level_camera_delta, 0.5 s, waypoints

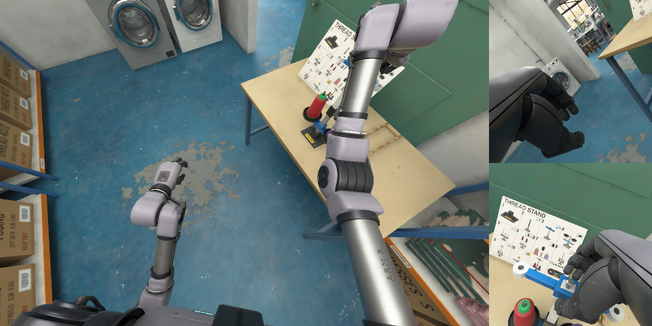R 368 348 471, -16 94 29, 87 -1 50, 35, tips 15 22 124, 23 72 125, 5 72 126, -11 40 66, -27 38 59. L -248 619 233, 1 90 43, -10 43 -90, 25, tips 15 -27 124, 22 -67 125, 5 -67 125, -11 -40 66, -27 -38 59. Base. Head 9 67. Camera 739, 0 92 40, 100 0 0

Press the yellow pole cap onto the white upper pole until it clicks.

R503465495500500500506t500497500i500503500m500503500r500500500l500500500 L500500500500500500499t500500500i500500500m500500500r500499499l500500500 B500500500
